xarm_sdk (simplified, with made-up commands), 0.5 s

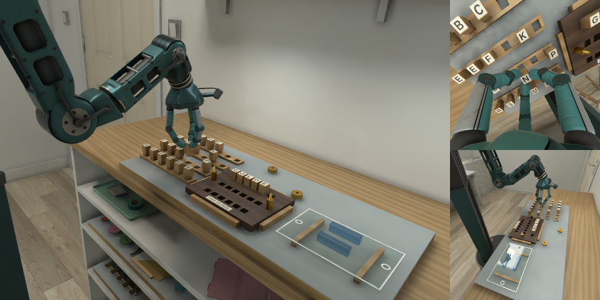R 397 -243 92, -10 -14 -99, -99 12 8, 18, tips 0 -18 153, 15 8 152, -15 8 152. Base. Camera -396 -437 402, 92 11 -37, 14 -99 6
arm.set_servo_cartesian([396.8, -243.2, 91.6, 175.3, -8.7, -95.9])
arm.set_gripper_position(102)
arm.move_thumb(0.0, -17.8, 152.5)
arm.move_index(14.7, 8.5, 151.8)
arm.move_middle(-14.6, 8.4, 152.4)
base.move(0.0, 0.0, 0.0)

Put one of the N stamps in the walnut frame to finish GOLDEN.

arm.set_servo_cartesian([346.4, -321.7, 127.4, 175.5, -8.1, -95.9])
arm.set_gripper_position(16)
arm.move_thumb(0.0, -11.5, 150.1)
arm.move_index(8.8, 4.5, 148.8)
arm.move_middle(-6.5, 4.4, 148.4)
